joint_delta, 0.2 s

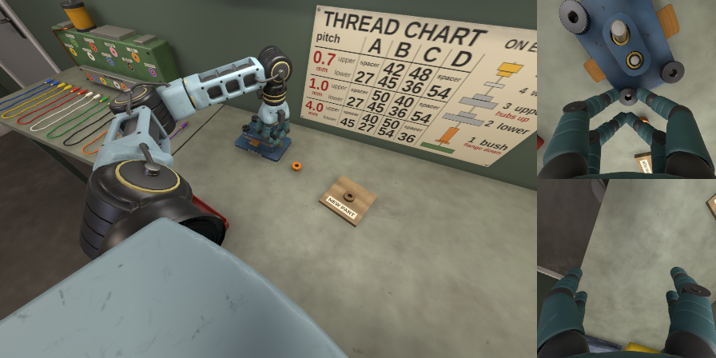R joints 168 50 -147 116 -47 87 172, 376 -248 269, -2 0 -100, 66 75 -1, 112, tips 19 -66 131, 19 66 131, -19 66 131, -19 -66 131. L joints 51 73 -46 100 -99 98 8, 453 405 82, 0 0 -100, 97 -25 0, 18, tips 20 19 130, 19 -15 130, -19 -5 130, -19 4 130. Torso joints 683. Base. Head 47 52. Camera 105 57 515, 41 44 -80, 73 -68 0

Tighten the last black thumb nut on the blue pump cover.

R503503499502499501500500i500500500m500500500r500500500 L498508499511506498415485t499476488i500535478m500532476r500468475 B500500500
